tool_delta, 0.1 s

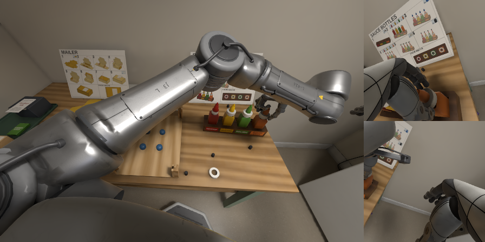R 570 286 234, 0 100 0, 33 0 94, 104, tips 9 -10 133, 25 112 135, 6 113 135, -11 113 131. L 388 402 404, 0 100 -1, 37 -1 -93, 44, tips 14 -20 134, 26 -80 136, 7 -81 135, -11 -43 71. Base. Camera 533, 0 75 66, 100 0 0

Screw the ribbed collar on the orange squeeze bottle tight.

R500500500m500500500 L501500500501500503496t500497500i500503500m500503500r500500500 B500500500
